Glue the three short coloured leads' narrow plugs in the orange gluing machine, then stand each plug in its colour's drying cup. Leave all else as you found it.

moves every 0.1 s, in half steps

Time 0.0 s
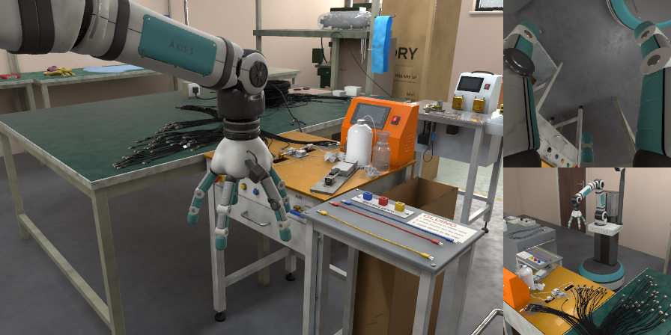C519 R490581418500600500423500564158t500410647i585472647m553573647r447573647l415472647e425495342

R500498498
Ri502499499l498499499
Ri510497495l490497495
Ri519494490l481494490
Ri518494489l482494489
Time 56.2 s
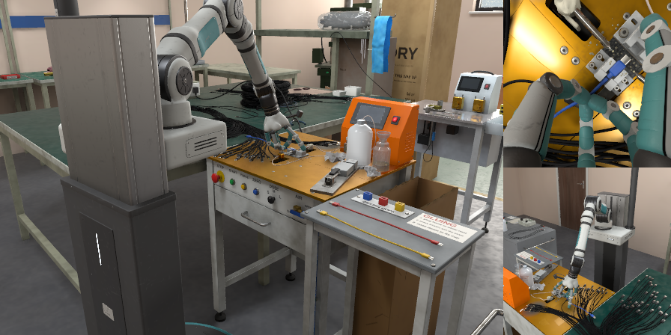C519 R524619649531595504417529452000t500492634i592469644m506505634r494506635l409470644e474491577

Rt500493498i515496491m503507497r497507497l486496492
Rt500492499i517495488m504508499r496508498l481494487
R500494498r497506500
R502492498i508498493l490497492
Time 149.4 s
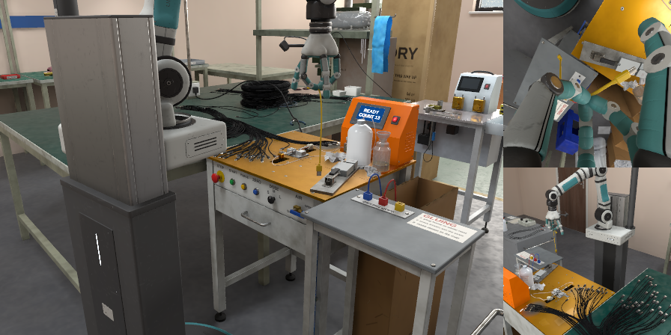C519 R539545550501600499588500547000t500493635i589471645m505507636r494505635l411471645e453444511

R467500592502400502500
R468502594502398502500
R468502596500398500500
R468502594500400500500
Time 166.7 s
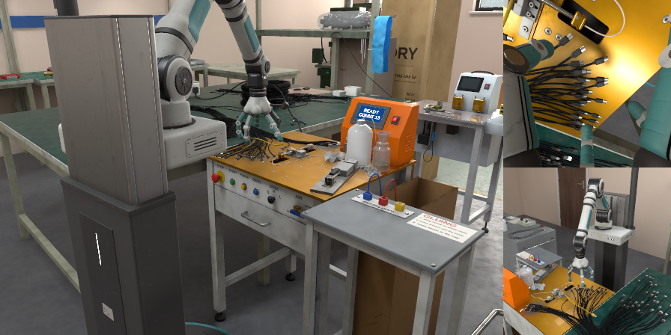C519 R496600623501600501405501469118t500430647i612463629m539553647r461553647l387463629e466465558

R388500413498540502500t500508500m493491500r507491500
R388500413500540500500t500508500m493491500r507491500
R390502413500542500500t500508500m493491500r507491500
R394510415498542502500t500508500m493491500r507491500
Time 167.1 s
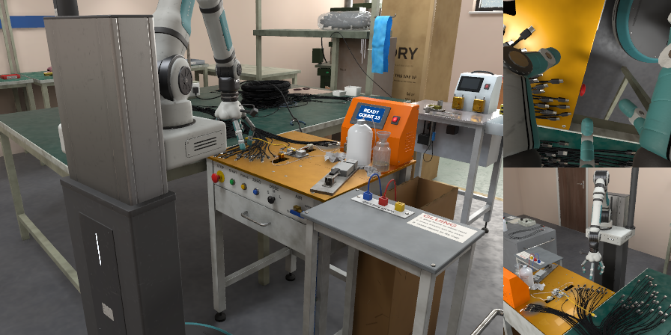C519 R473601605501600501400501500094t500440647i612463629m530542647r470543647l387463629e454455548

R401522420498540502500t500508500m493491500r507490500
R410542427500536502500t500509500m493490500r507490500
R423562436500534502500t500510500m493490500r507490500
R442588450498528502500t500510500m494490500r506491500
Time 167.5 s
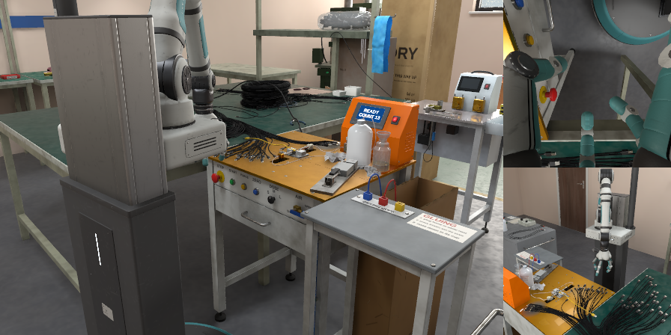C519 R453610589501600500404501527067t500451647i612463629m522531647r478531647l387463629e447454547

R462606466500522502500t500511500m494491500r506491500
R482612482500516502500t500511500m493491500r507490500
R495606494500510500500t500511500m496495500r504495500
R509588505t500511500m496495499r504495499
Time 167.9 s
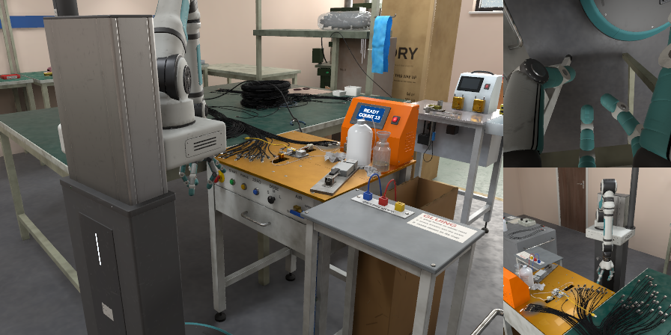C519 R448633585500600499408501539042t500465647i612463629m515521647r485521647l387463629e447470568

R517566512t500511500m497496499r503496499
R522538518t500508500
R522518518t500505498i499501501m496495498r504495498l501500501
R518504514t500501500i501500500m500499500r500499500l500499500
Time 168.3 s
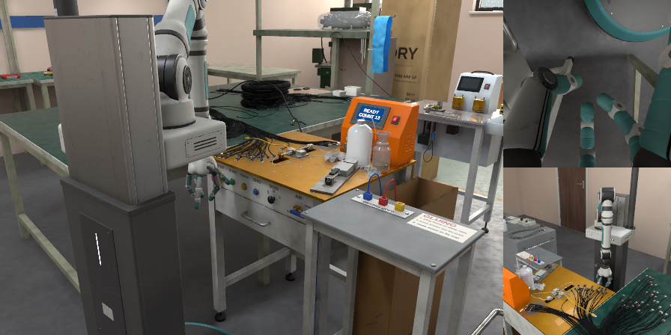C519 R452643588500600499408501539027t500476646i612463629m512517646r488517646l387463629e450479576

R515498510t500501500m500499500l500499500
R511496509t500508496i497501503m497495497r503495497l501500501
R507498507t500516492i494502505m492490493r508489493l502501502
R504498504t500515492i494502505m492489493r508489493l504501503
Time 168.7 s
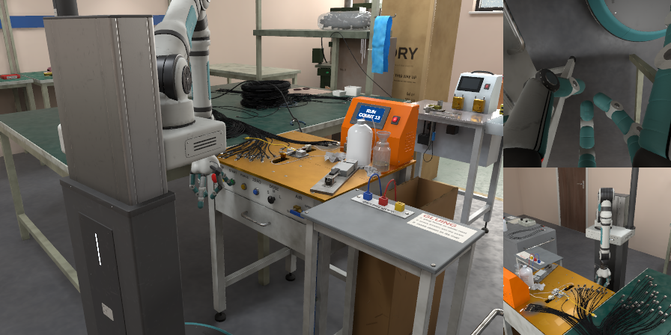C519 R454643590501600500408501539013t500485642i610464631m508511643r492511643l394465635e452480576

Rt500507496i494502505m495494496r505494496l504501503
R495496494t500488508i505499496m506509506r494510506l491497492
R489496489t500487508i506498495m506511506r494511506l489496490
R482490482l495498496
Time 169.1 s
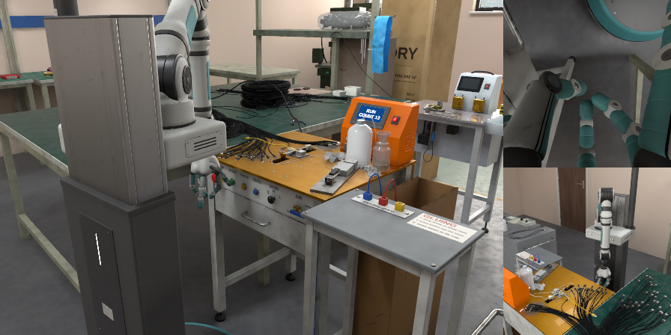C519 R453643589500600499408501539018t500482645i611464631m510513645r490513645l392465633e451479576

R478478480l496499497
R475456474l496499496
R475436476l497499497
R486412485
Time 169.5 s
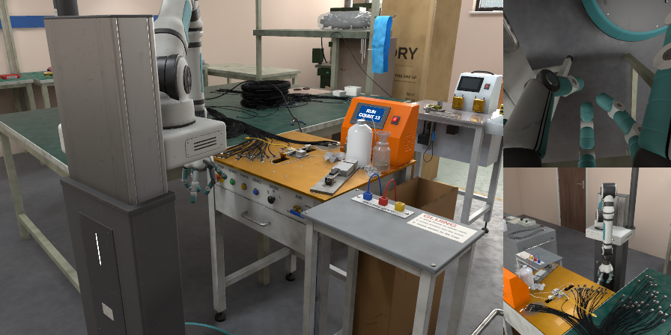C519 R448635585501600500408501539025t500479646i612463630m512517646r488517646l387463629e447471570

R500396498
R520392514
R537398528500502502500
R557414548500506502500
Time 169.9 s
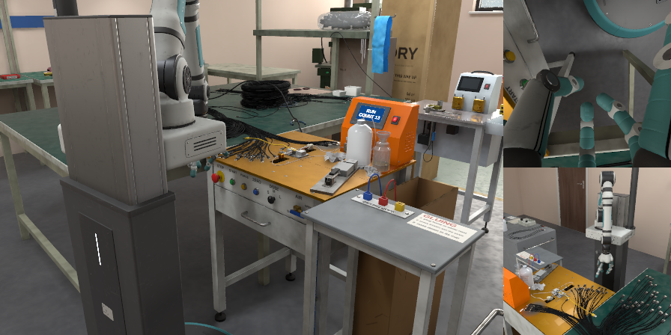C519 R451613588500600500408500540026t500479646i613463629m512517646r488517646l387463629e447455550

R575430563498508500500
R590448571498512498500
R597462576500516498500
R600474574500520496500
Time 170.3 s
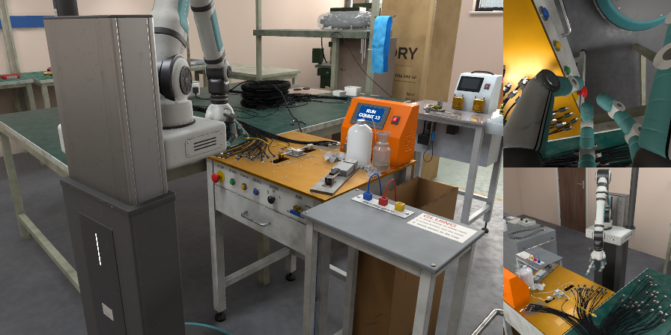C519 R469601603500600500412500548026t500479646i613463629m512517646r488517646l387463629e453454547

R598480572497522492500
R594486569493522487500
R587492563488522483500
R579498562485520475500
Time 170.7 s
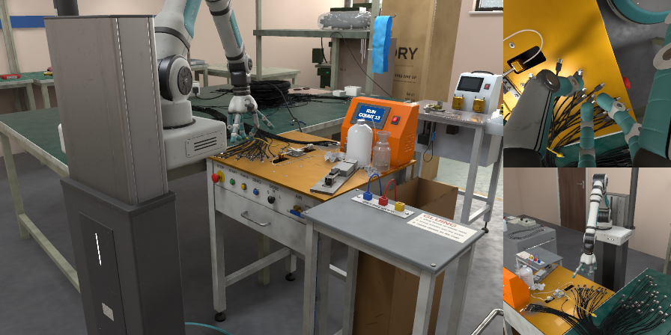C519 R489598618507599493421510561026t500479646i613463629m512517646r488517646l387463629e460462556

R575500561483518472500
R571500559481518470500
R568502557481516470500
R562506554483512472500
